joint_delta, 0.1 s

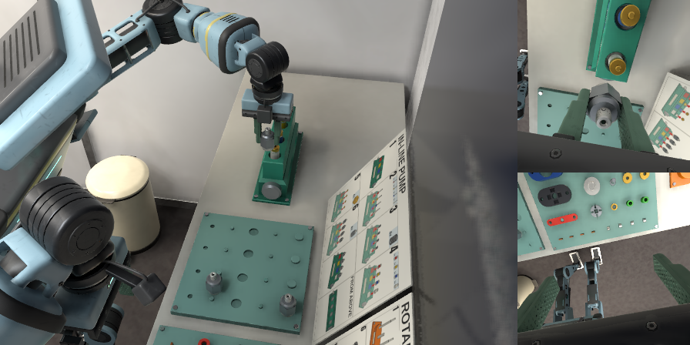R joints 151 52 -86 103 -61 114 -123, 423 -280 378, 0 0 -100, 0 -100 0, 110. L joints 141 56 -111 94 103 -87 123, 531 355 185, 1 -1 -100, 100 -4 1, 33. Torso joints 402. Base. Camera 675 -589 982, -13 71 -69, 99 17 -1

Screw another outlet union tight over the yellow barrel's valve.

R500500500500500500500500 L519530472453498494620490 B500500500
